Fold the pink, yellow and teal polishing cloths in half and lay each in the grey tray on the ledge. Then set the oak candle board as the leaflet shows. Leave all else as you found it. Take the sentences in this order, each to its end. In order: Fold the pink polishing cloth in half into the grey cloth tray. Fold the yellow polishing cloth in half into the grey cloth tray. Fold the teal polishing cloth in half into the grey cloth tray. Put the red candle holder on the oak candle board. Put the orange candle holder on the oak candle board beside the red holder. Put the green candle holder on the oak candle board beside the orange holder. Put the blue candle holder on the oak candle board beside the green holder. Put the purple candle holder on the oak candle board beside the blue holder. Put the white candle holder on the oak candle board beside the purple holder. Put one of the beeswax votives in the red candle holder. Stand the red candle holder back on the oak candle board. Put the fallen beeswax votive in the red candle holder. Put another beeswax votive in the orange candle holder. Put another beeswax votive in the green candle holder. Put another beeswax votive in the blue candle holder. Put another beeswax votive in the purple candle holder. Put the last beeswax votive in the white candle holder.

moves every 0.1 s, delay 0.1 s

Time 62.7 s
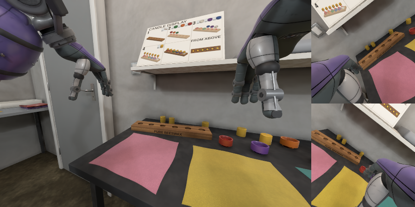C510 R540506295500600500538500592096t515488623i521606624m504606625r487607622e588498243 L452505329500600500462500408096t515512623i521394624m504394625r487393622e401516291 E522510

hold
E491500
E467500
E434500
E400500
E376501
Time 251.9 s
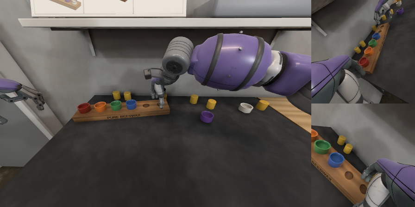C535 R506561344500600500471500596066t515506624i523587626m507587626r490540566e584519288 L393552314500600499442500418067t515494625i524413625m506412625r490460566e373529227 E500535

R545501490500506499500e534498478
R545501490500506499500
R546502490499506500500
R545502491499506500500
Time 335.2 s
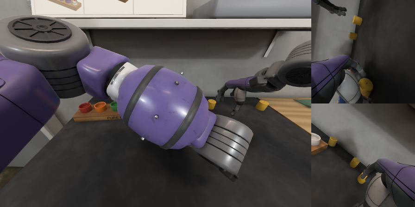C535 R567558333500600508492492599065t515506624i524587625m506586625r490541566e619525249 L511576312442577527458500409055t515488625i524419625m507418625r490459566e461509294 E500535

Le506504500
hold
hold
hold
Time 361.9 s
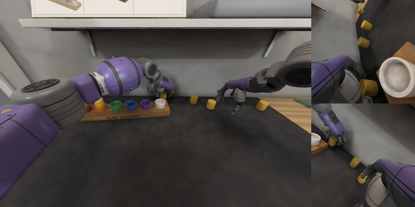C535 R567558333500600508492492599065t515506624i524587625m506586625r490541566e620525249 L510573378488589545403500475049t515485625i524421625m506421625r490460566e443532297 E500535

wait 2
Lt500495500i500505500m500505500
hold
Lt500495500i500505500m500505500
Lt500495500i500505500m500505500
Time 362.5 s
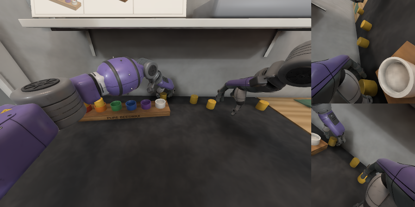C535 R567558333500600508492492599065t515506624i524587625m507586625r490541566e620525249 L510573378488589545403500475042t515482625i524425625m506425625r490460566e443531298 E500535

Lt500496500i500505500m500505500
Lt500495500i500505500m500505500
Lt500500499i500505500m500501500
Lt500498499i500501499m500501499
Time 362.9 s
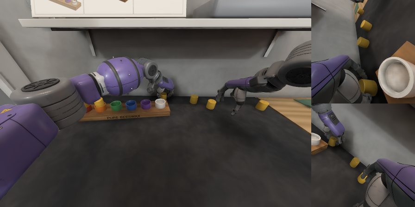C535 R567558333500600508492492599065t515506624i524587625m507586625r490541566e620525249 L510573378488589545403500475034t515479625i524430626m506429626r490460566e443531298 E500535

L500501500t500492498i500502499m500504498r500500499
Lt501486498i499504499m500506498r500500497
L500500500t501488498m500505499
Lr500500497
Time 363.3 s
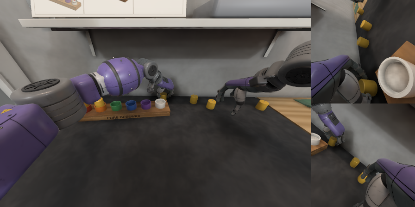C535 R567558333500600508492492599065t515506624i524587625m506586625r490541566e620525249 L510574378488589545403500475032t515478624i524431625m506430625r490460565e443532298 E500535

Lr500500497
Lm500506498
Lr500500497
L500495500
L500485500r500499497
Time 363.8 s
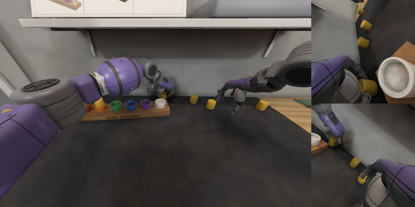C535 R567558333500600508492492599065t515506624i524587625m507586625r490541566e620525249 L510573378488589545403500475032t515477624i524431625m506430625r490460561e443531298 E500535

L496475499501498500500
L490467496501496500500
L478470493501493500500r500499498
L466481489501489501500e465482492
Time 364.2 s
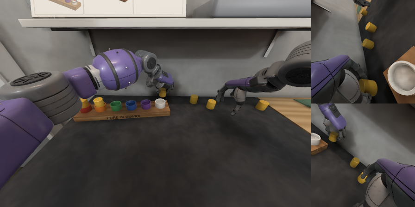C535 R567558333500600508492492599065t515506624i524587625m506586625r490541566e619525249 L507562377486588546404500471032t515477624i524431625m506430625r490459558e438525297 E500535

L459492486501486501500
L456494484501485501500t500488497i500506498r500499499
L457496482501485500500t500486497i499507498m500507498
L458496480500485500500
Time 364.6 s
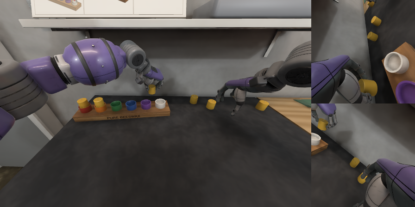C535 R567558333500600508492492599065t515506624i524587625m506586625r490541566e620525249 L489558371476587544412500453032t515477624i524431625m506430625r490457556e421521291 E500535

L458496479499485500500t501486497e466492482
L458495479499485500500
L459496479499485500500
L460497478499486500500
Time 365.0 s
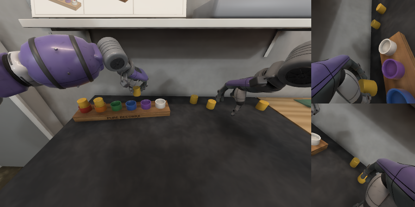C535 R567558333500600508492492599065t515506624i524587625m506586625r490541566e620525249 L473557363469587538423500437032t515477624i523431625m507430625r490457556e410519285 E500535

L463498478499488499500
L467499476499490499500
L475502479499494499500e480499482
L484505486499496499500
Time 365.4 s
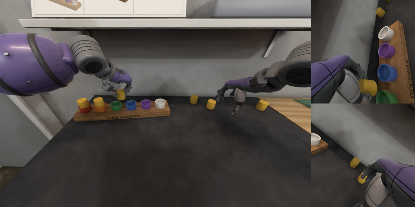C535 R567558333500600508492492599065t515506624i524587625m506586625r490541566e620525249 L456556352464588531436501423032t515477624i523431625m507430625r490457556e396519274 E500535

L493506493
hold
hold
hold
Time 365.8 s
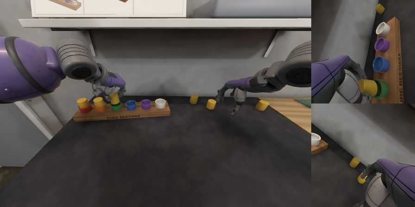C535 R567558333500600508492492599065t515506624i524587625m507586625r490541566e620525249 L453558349464588530438501422032t515477624i523431625m507430625r490457556e394519273 E500535

L499500500
L499501500
L499503500
L500504500
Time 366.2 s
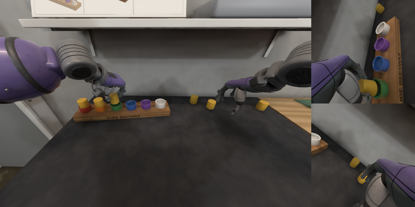C535 R567558333500600508492492599065t515506624i524587625m506586625r490541566e620525249 L453558349463588530438501422032t515477624i523431625m507430625r490457556e394519273 E500535

L500504500
L500504500
L500504500
L500504500
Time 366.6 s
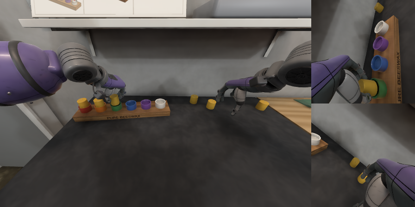C535 R567558333500600508492492599065t515506624i524587625m506586625r490541566e620525249 L453560349463588530438501422032t515477624i523431625m507430625r490457556e394520272 E500535

L500504500
L500504500
L500504500
L500504500
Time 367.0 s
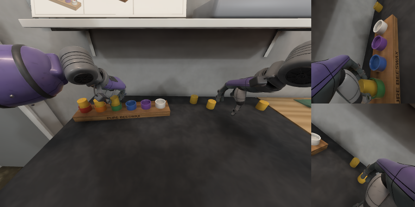C535 R567558333500600508492492599065t515506624i524587625m506586625r490541566e620525249 L453562349464588530438501422032t515477624i523431625m507430625r490457556e394521273 E500535

L500503500
L500503500
hold
hold
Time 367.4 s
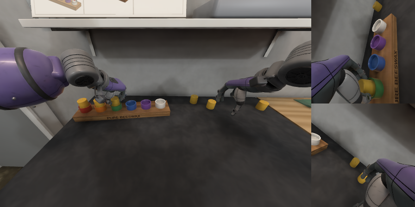C535 R567558333500600508492492599065t515506624i524587625m506586625r490541566e619525249 L453563349463588530438501422032t515477624i523431625m507430625r490457556e394522273 E500535

Lt502489498i500505499m499506498
Lt501496500i500502500m500502500
Lt500501500i500499500m500499500
Lt500501500
Lt500502500i500498500m500498500
Lt500502500i500497500m500497500
Lt500506500i500494500m500494500r500501502
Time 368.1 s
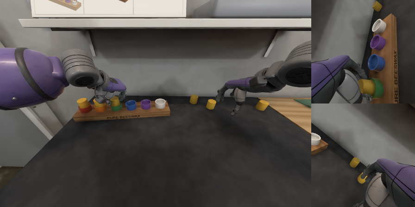C535 R567558333500600508492492599065t515506624i524587625m507586625r490541566e619525249 L453563349463588530438500422036t515480624i524429625m506428625r490457556e394522273 E500535

Lt500507500i500492500m500492500r500501505
Li500493500r500503506
Lr500502506
Lr500501505
